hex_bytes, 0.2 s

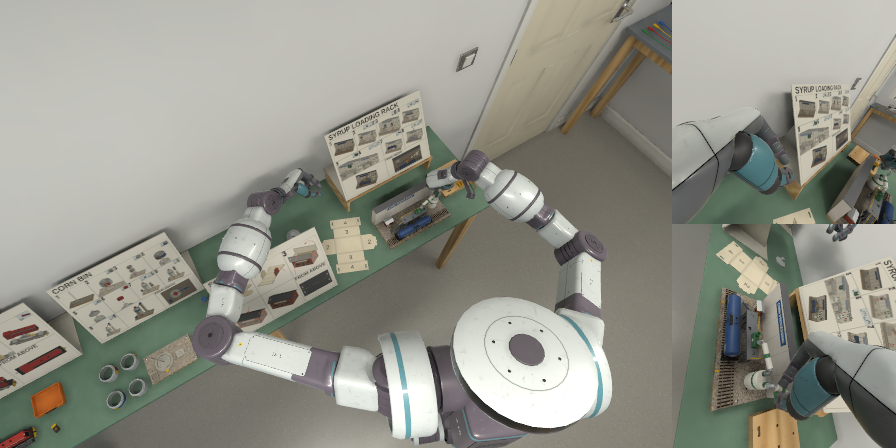R 363 1399 822, 24 94 26, -97 20 17, 0, tips 21 43 153, 25 70 155, 8 56 78. L -116 1271 749, 70 71 7, 10 0 -100, 0, tips 22 -44 153, 24 -72 155, 9 -55 93. Base. Camera 2392, -3 90 43, 100 4 0

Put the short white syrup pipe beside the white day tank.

7F180F8077FB80081EFF6800800800800800800800800800800800800800800800FFF800800800800800800800800800800800800
